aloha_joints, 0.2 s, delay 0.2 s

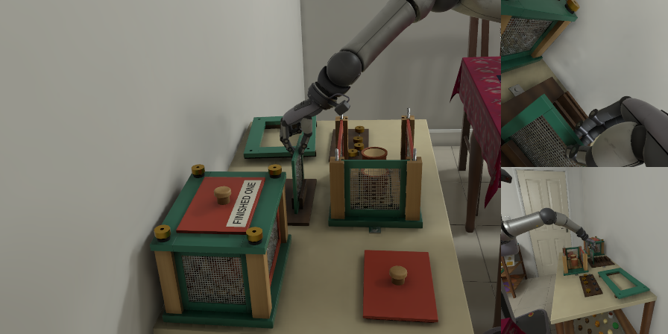R joints 112 15 41 67 -91 -42 71, 679 -96 132, 4 -1 -100, 98 -21 4, 2, tips 13 31 105, 19 47 105, 6 45 106, -8 35 49. Torso joints 737. Base. Camera 826 1042 661, -3 -90 -44, -99 8 -9
[1.960, 0.264, 0.724, 1.166, -1.592, -0.734, 1.235, 0.03, 0.013, 0.031, 0.105, 0.019, 0.047, 0.105, 0.006, 0.045, 0.106, -0.008, 0.035, 0.049, 0.737, 0.000, 0.000, 0.000]

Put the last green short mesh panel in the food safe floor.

[1.975, 0.270, 0.727, 1.176, -1.585, -0.742, 1.229, 0.00, 0.013, 0.040, 0.102, 0.019, 0.043, 0.104, 0.005, 0.041, 0.104, -0.009, 0.035, 0.049, 0.737, 0.000, 0.000, 0.000]
